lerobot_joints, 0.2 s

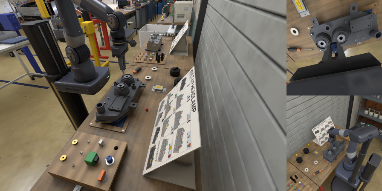R joints 12 10 106 -1 64 -10, 375 -69 1083, 0 -1 -100, -3 -100 1, 20. Torso joints 561. Base. Camera 649 -701 1417, -20 76 -63, 97 23 -3
{"j1.pos": 12.1, "j2.pos": 9.7, "j3.pos": 106.2, "j4.pos": -0.5, "j5.pos": 63.9, "j6.pos": -10.2, "grip.pos": 18, "t1.pos": 561.1, "forward.pos": 0.0, "left.pos": 0.0, "turn_left.pos": 0.0}

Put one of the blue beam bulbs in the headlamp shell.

{"j1.pos": 3.3, "j2.pos": 6.5, "j3.pos": 108.4, "j4.pos": 0.0, "j5.pos": 65.0, "j6.pos": -1.7, "grip.pos": 0, "t1.pos": 561.1, "forward.pos": 0.1, "left.pos": 0.1, "turn_left.pos": 0.0}
